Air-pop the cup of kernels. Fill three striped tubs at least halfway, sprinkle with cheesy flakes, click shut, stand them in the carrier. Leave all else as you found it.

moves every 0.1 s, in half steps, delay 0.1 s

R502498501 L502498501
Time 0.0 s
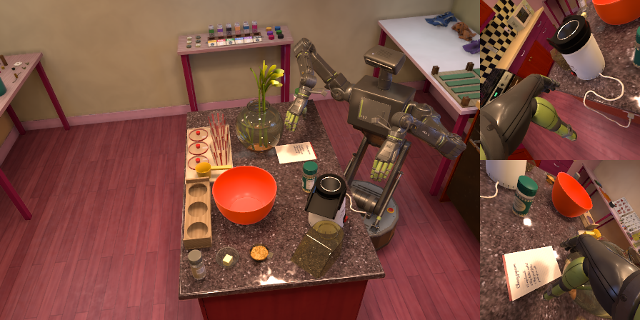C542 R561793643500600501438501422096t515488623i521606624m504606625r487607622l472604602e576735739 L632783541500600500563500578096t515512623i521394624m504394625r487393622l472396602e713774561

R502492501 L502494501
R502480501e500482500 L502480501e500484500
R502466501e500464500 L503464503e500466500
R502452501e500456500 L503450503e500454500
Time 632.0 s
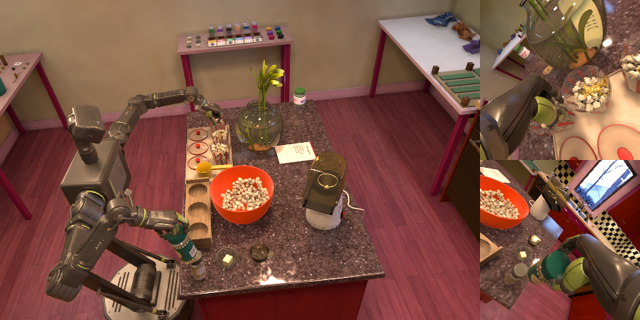C542 R429754448521598500594480526057t515510624i524582626m506582625r490543556l478541551e348757405 L449806674499600500402499482001t515465624i516441625m506457574r490460566l479461559e350768671

L496484505
L495482511
L495484515
L495486520
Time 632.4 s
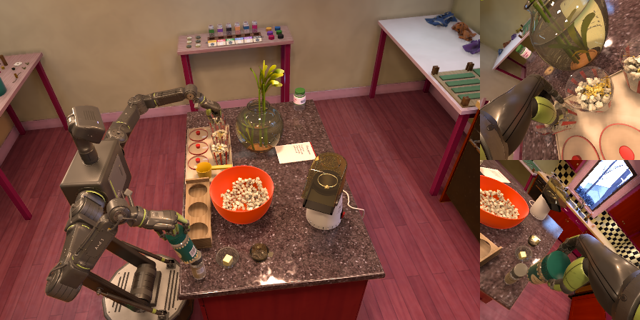C542 R429754448521598500594480526057t515510624i524582626m506582625r490543556l478541551e348757405 L449803675499600500402499482002t515465624i516441625m506457574r490460566l479461559e350768671

L494488523
L492492527
L491494529
L491496524
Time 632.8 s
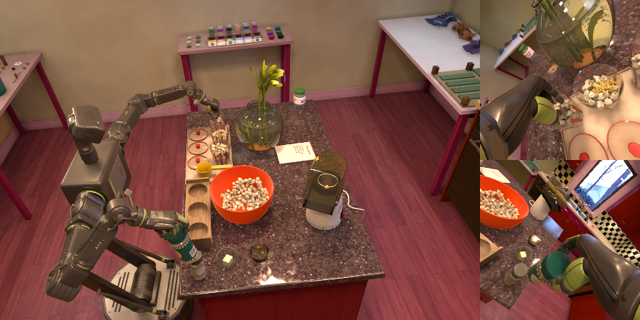C542 R429754448521598500594480526057t515510624i524582626m506582625r490543556l478541551e348757405 L448801681499600500402499482002t515465624i516441625m506457574r490460566l479461559e350767672

L494498519
L495498511
hold
hold
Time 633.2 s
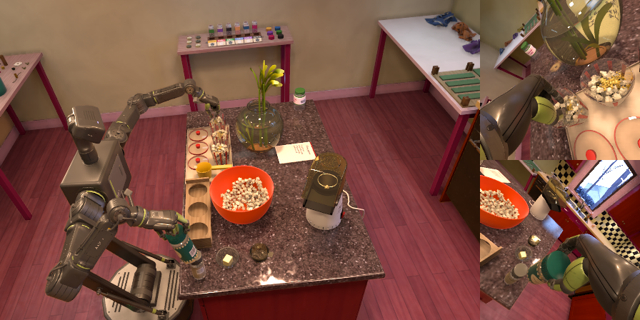C542 R429754448521598500594480526057t515510624i524582626m506582625r490543556l478541551e348757405 L447801685499600500402499482002t515465624i516441625m506457574r490460566l479461559e350767672

hold
L490488498t500513500i499487500
L479478497501502498500
L461472500501508498500
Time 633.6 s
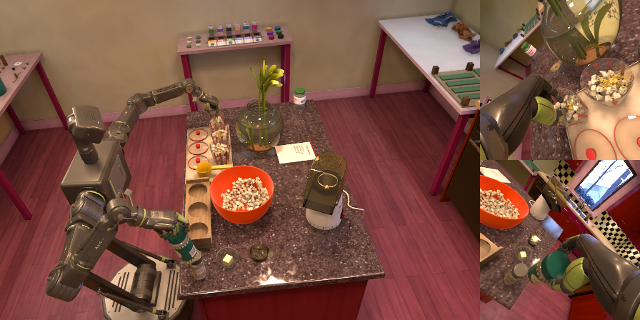C542 R430754448521598500594480526057t515510624i524582626m506582625r490543556l478541551e348757405 L446800685499600500402499482010t515471624i515435625m506457575r490460566l479461559e349767672

L441472499500516500500
L424478503500524500500
L415488503500530500500
L415496503500532500500e427462491
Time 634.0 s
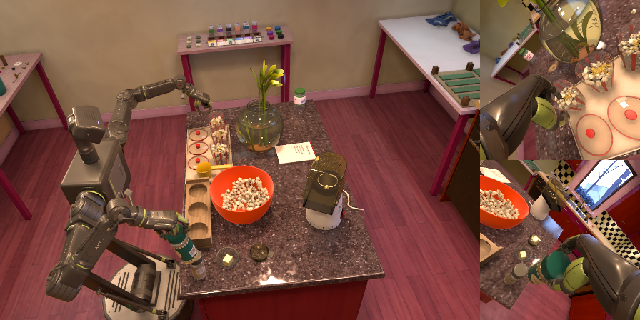C542 R429754448521598500594480526057t515510624i524582626m506582625r490543556l478541551e348757405 L432796685500600501400500496021t515478624i515428625m506457574r490460566l479461559e337759672

L423504505500530500500
L446526504498522499500
L468548503498514499500
L488566501499508502500
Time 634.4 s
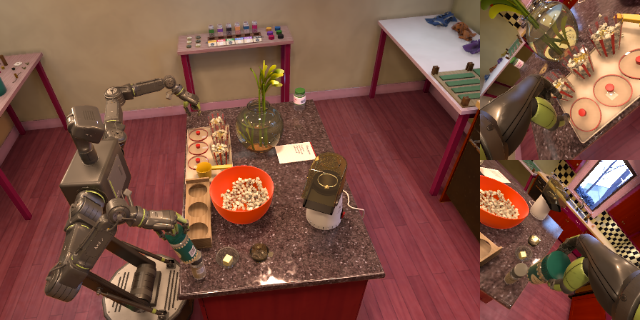C542 R429754448521598500594479526057t515510624i524582626m506582625r490543556l478541551e348757405 L418800686501600500401501515021t515479624i515428625m506457574r490460566l479461559e324753670

L502572501
L506560501
L504538502
L501516498
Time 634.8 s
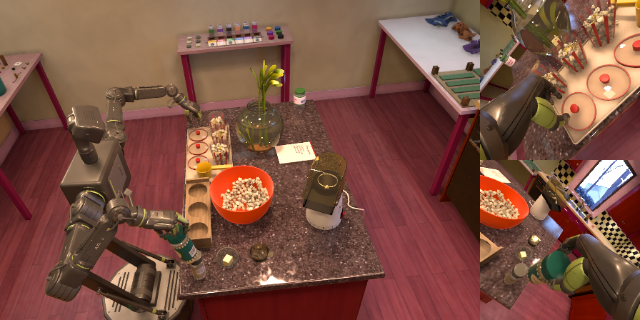C542 R429754448521598500594480526057t515510624i524582626m506582625r490543556l478541551e348757405 L418813687500600500402500517021t515479624i515428625m506457575r490460566l479461559e324754670

hold
hold
hold
L500512500
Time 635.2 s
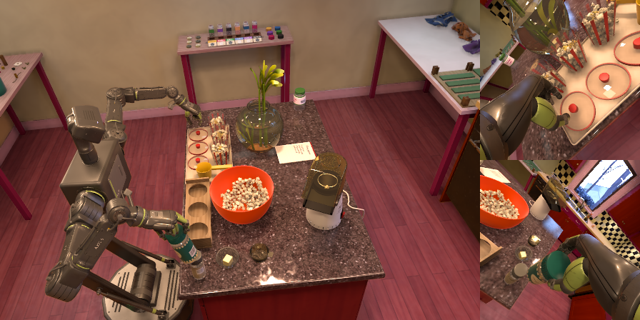C542 R429754448521598500594480526057t515510624i524582626m506582625r490543556l478541551e348757405 L418815687500600500402500517021t515479624i515428625m506457575r490460566l479461559e325754670

L503528499
L504540500
L504544500
L503542499
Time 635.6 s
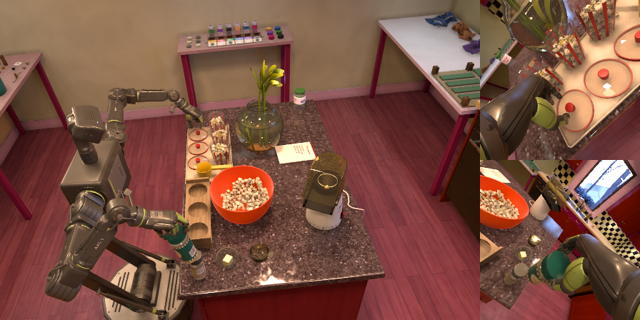C542 R429754448521598500594480526057t515510624i524582626m506582625r490543556l478541551e348757405 L419821687500600500401500517021t515479624i515428625m506457575r490460566l479461559e326755671

L500536500
L498528499
L498520499
L498512499
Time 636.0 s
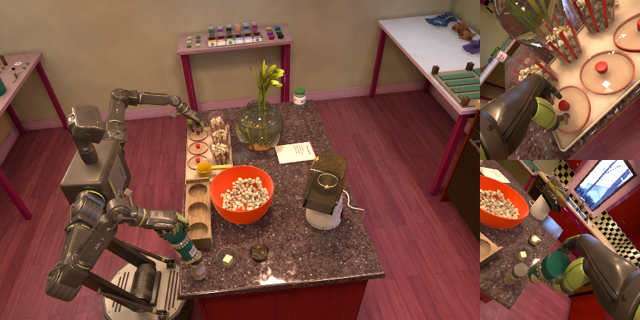C542 R429754448521598500594480526057t515510624i524582626m506582625r490543556l478541551e348757405 L419829687500600500401500517021t515479624i515428625m506457575r490460566l479461559e328757671

hold
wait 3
Lt500495500i500505500
Li500509500
Li500504500
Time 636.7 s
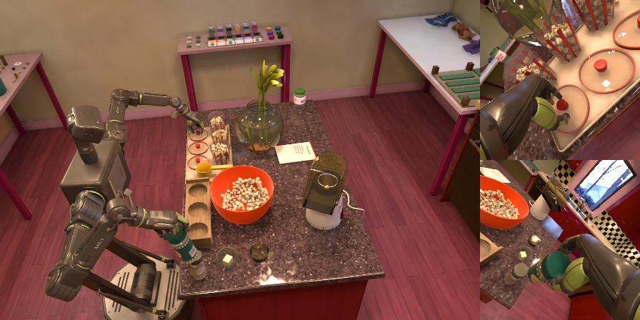C542 R429754448521598500594480526057t515510624i524582626m506582625r490543556l478541551e348757405 L419830687500600500401500517020t515478624i515429625m506457574r490460566l479461559e329757671

Lt500496500i500505500
Li500503500
Lt500497500
Lt501494499i501507498
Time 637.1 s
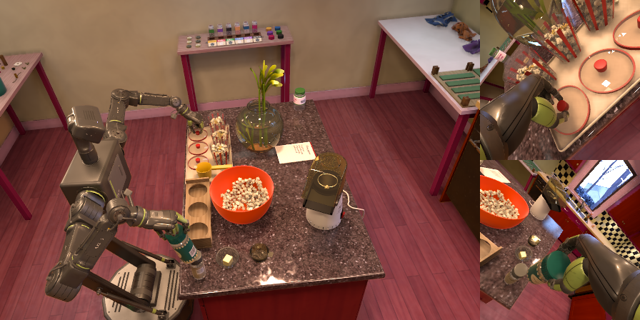C542 R429754448521598500594480526057t515510624i524582626m506582625r490543556l478541551e348757405 L419830687500600500401500517012t515473624i515435626m506457574r490460566l479461559e329757671

Lt502478493i504522492m500500497r500500497l500500498
Lt504466485i507534484
Lt504466485i506533484m500500497r500500497l501500497
Lm500500497r500500497
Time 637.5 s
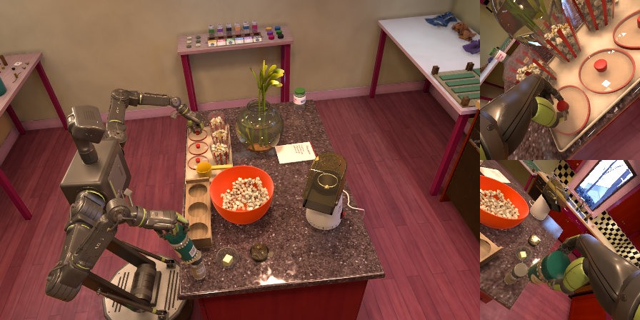C542 R429754448521598500594480526057t515510624i524582626m506582625r490543556l478541551e348757405 L419830687500600500401500517008t515470624i516437625m506457572r490460564l479461558e329757671

Lt504469487i506531485m500500497r500500497l501499498
Lt503472489i505529487m500500497r500500497l500500498
Lt503475490i504526489m500500497r500500497l500500498
Lt503478492i504523491m500500497l500500498
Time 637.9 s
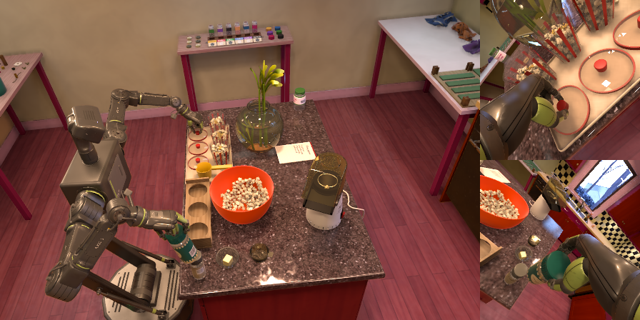C542 R429754448521598500594480526057t515510624i524582626m506582625r490543556l478541551e348757405 L419830687500600500401500517008t515470624i516437625m507456569r490460561l479460555e329757671

L501498498t502481494i503520493m500500497r500499497l500499498
Lt502483495i502518494m500500497l500499498
Li501518494l500499498
L500498500t502483495i502517494m500499498r499499499
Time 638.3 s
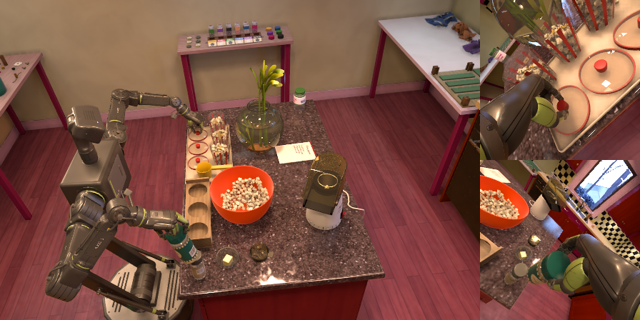C542 R429754448521598500594480526057t515510624i524582626m506582625r490543556l478541551e348757405 L419830687500600500401500517009t515470624i516437625m507456565r490459558l479459552e329757671

Ll500499499
Lm500499499r499499499
L498488499t503481494i503518494r500498499
L496472498i503519493
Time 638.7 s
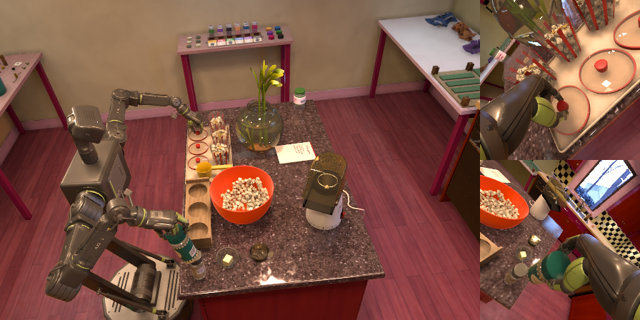C542 R429754448521598500594480526057t515510624i524582626m506582625r490543556l478541551e348757405 L420831687500600500401500517009t515471624i516437625m507455563r490458557l478458551e329757671

L495448498t503480493
L493420497
L493400497
L495394496t503480493i503520492
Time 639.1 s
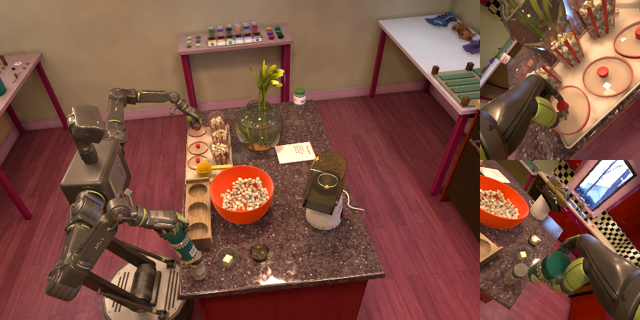C542 R429754448521598500594480526057t515510624i524582626m506582625r490543556l478541551e348757405 L419820687500600500401500517009t515470624i516437625m507455563r490457556l478458551e326755671

L509402500t503479493i503521492
L530416503
L557442506t503477492i504522492
L579472510
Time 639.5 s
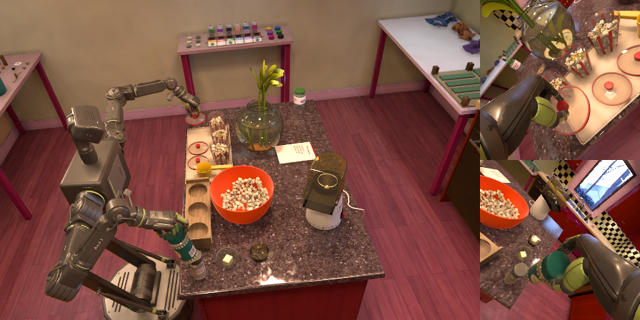C542 R429754448521598500594479526057t515510624i524582626m506582625r490543556l478541551e348757405 L421799687500600500402500517009t516471624i515437625m507455563r490457556l478458551e327754671

L594494512t503478492i504521492
L597506513t502479493
L582508509t502480493i502520492
L557506504t502480494
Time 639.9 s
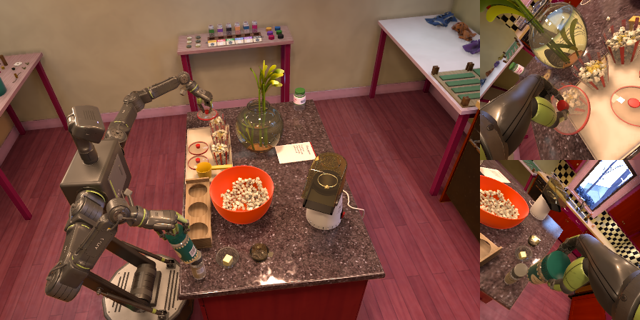C542 R429754448521598500594480526057t515510624i524582626m506582625r490543556l478541551e348757405 L440796689500600500402500517009t516470624i517437625m507455563r490457556l478458551e349766672

L530500503i502520493
L509496500
hold
hold
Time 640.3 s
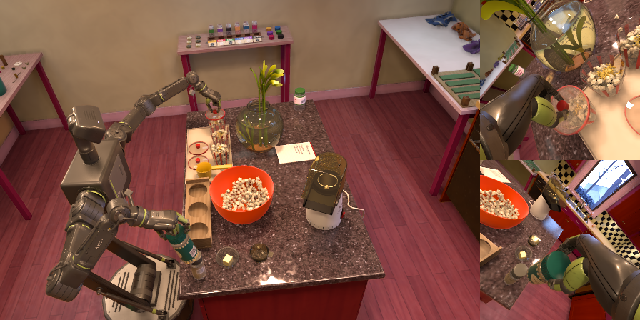C542 R430754448521598500594480526057t515510624i524582626m506582625r490543556l478541551e348757405 L449797690500600500402500517009t515470624i515437625m507455563r490457556l478458551e359769670

Lt502482494i503519493
Lt502483495i503518494
L501500498t502484495i503517495
L503502497i503517494
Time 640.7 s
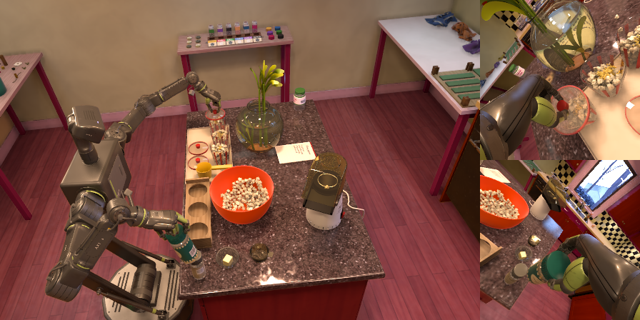C542 R429754448521598500594480526057t515510624i524582626m506582625r490543556l478541551e348757405 L449797690500600501402500518009t515470624i515437625m507455563r490457556l478458551e359769670

L502506496
L499508497i502516494
L498510499t501485496i502515495
L498508499t502483495i503517495
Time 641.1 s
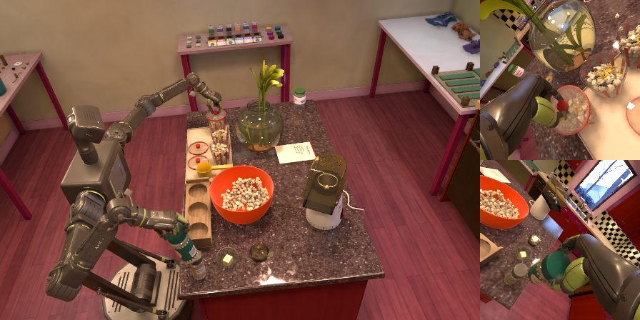C542 R429754448521598500594480526057t515510624i524582626m506582625r490543556l478541551e348757405 L450799690500600501402500518009t516471624i515437625m507455563r490457556l478458551e359770669

L498506499t502481494i503519494
L500504500i503519493
L498504499t502482494i503518493
L495502496t501484495i502516494
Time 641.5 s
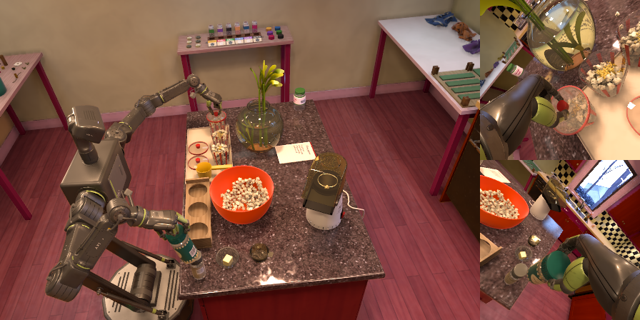C542 R429754448521598500594480526057t515510624i524582626m506582625r490543556l478541551e348757405 L450801690500600501402500518009t516471624i515437625m507455563r490457556l478458551e359770669

L494502495t501485495i502515495
L496506498t502481494i503518494
L500512500t502479493i503520493
L498518499t503476492i504523491
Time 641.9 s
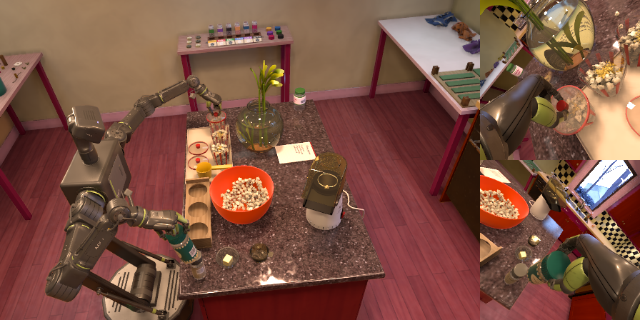C542 R429754448521598500594480526057t515510624i524582626m506582625r490543556l478541551e348757405 L450802690501600501402501517009t515471624i515437625m507455563r490457556l478458551e358770670

L498524499499500502500t503476491i504524490
L500530500t503476491
L499532502i505525490
Lt503474490i505527489
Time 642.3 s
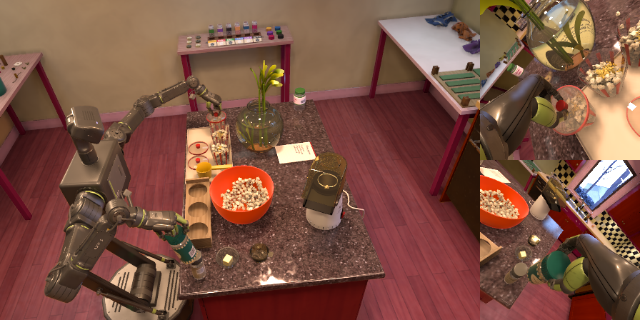C542 R429754447521598500594479526057t515510624i524582626m506582625r490543556l478541551e348757405 L450802690502600501401502517008t515470623i515437625m507455563r490457556l478458551e358771670

Lt504471489i506529487
Lt504470488i506530486
Lt504471489i506529487
L499532502t503472489i505528488
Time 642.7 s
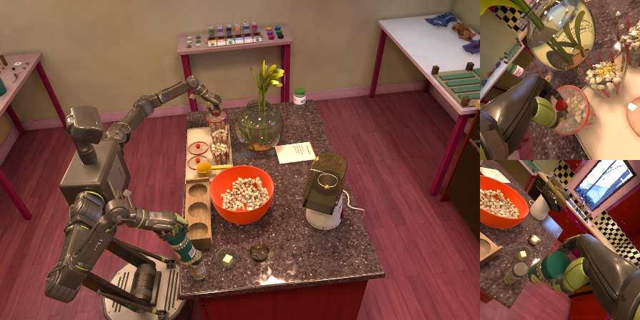C542 R429754447521598500594479526057t515510624i524582626m506582625r490543556l478541551e348757405 L450803690502600500401502517008t515470623i515438625m507455563r490457556l478458551e358771670

L500538500t503473490i505527489
L499540502t503474491i505526490
Lt503475491i504525490
Lt503476492
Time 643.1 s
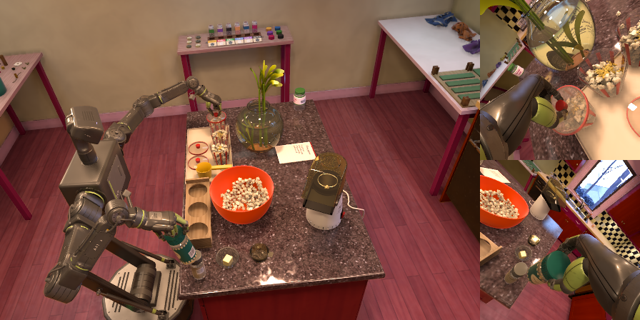C542 R429754447521598500594479526057t515510624i524582626m506582625r490543556l478541551e348757405 L450803690503600501401503517008t514469623i515437625m507455563r490457556l478458551e358771670

Lt503478493i504524491
Lt502474490i499527488
Lt504467486i500534483
L501528503t504483494i500518493
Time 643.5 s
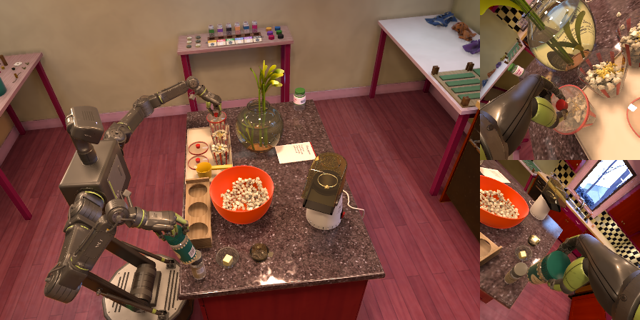C542 R429754447521598500594479526057t515510624i524582626m506582625r490543556l478541551e348757405 L450803689503600500401503517007t514469623i520438625m507455563r490457556l478458551e358771670

L500506504t503500500i503501500
L501496507t503503500i504498500
L501496503t501504500i502496500
Lt500507500i500493500m500501503r500501502l500501501
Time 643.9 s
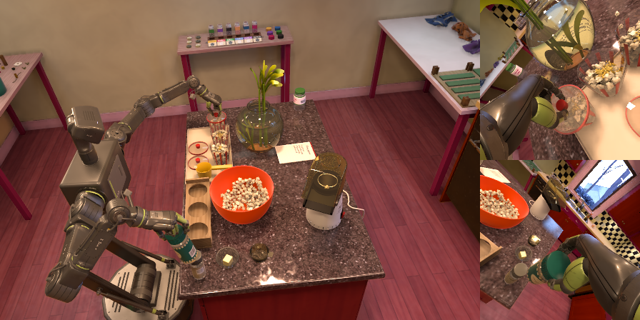C542 R429754448521598500594480526057t515510624i524582626m506582625r490543556l478541551e348757405 L450803690500600500402500517010t515471623i521436625m507455563r490457556l478458551e359771670

Lt500508501i498491501m500501506r500503503l501503503
Lt500505501i494491500r500501505l500501504
Li495496500m500500506r500501503l500501503
Li496500500m500500506r500500502l500499504
